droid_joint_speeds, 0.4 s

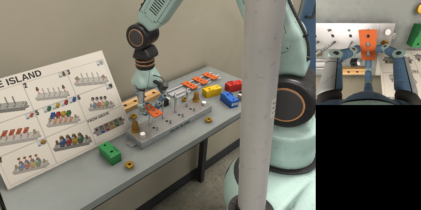R joints -18 14 122 -4 38 -39, 364 122 104, -2 0 -100, 50 87 -1, 37, tips 0 -28 146, 24 13 146, -22 13 145. Torso joints 280. Base. Camera -241 555 586, 66 -52 -54, -63 -77 -3

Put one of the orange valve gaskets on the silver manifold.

[0.00, 0.02, 0.00, 0.00, -0.02, 0.00, 0.84, 0.000, 0.000, 0.000, -0.001, 0.003, 0.000, -0.003, -0.002, 0.001, 0.000, 0.000, 0.000, 0.000]
